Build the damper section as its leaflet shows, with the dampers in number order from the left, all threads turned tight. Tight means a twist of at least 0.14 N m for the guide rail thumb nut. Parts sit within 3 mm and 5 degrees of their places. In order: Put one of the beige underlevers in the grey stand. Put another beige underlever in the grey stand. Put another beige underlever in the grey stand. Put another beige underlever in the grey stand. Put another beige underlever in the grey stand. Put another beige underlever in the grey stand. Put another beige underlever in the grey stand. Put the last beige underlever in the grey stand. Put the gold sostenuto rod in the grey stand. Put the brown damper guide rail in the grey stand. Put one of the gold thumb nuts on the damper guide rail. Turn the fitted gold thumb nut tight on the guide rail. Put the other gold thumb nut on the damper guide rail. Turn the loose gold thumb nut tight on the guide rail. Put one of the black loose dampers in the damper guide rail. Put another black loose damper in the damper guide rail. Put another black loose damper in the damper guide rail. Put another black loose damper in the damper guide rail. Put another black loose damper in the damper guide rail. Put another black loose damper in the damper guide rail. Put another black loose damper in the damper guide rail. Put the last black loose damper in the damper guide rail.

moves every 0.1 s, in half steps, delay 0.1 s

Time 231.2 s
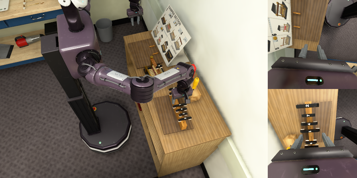C557 R558762394500600501402500479068e497667359 L491741560500600500405500468033e421658580

R515528452e504520501
R506528480e507522505
R501518494500500498500e507518505
R498510498e505512503
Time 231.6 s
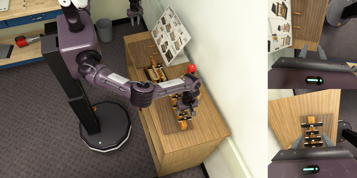C557 R562768384500600500402500480068e497671358 L491741560500600500405500468033e421658580

hold
hold
hold
hold
hold
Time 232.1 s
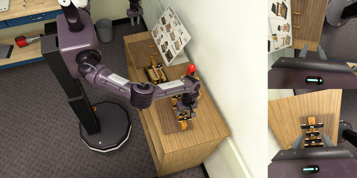C557 R562769384500600500402500480068e497672358 L491741560500600500405500468033e421658580

R496498503
R497498505
hold
R498498500
hold
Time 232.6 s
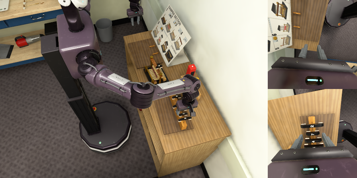C557 R562769385500600500402500480068e497672358 L491741560500600500405500468033e421658580

hold
R497508496
R497518494
R497524496
R498524498
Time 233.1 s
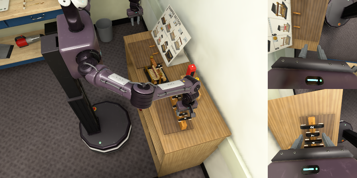C557 R562771384500600500402500480068e498673358 L491741560500600500405500468033e421658580

R498518500
R498510500500500500460
R496504501500500500460
R496500501500500500460
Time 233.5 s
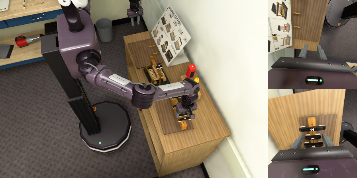C557 R562776384500600500402500480068e498675359 L491741560500600500405500468033e421658580

hold
hold
R498498498500500500460
R498494498500500500490
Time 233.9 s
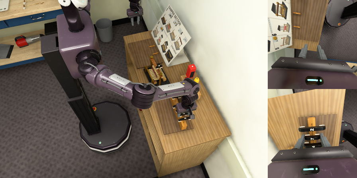C557 R562776384500600500402500480052e499675359 L491741560500600500405500468033e421658580

R498482500500500500490
R498464500500500500490
R496444501
R496428501
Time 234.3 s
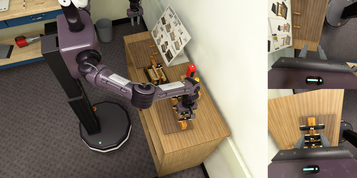C557 R562772384500600500402500480051e498673359 L491741560500600500405500468033e421658580

R496416501
R495408505
R487400527
R476400555e496438521
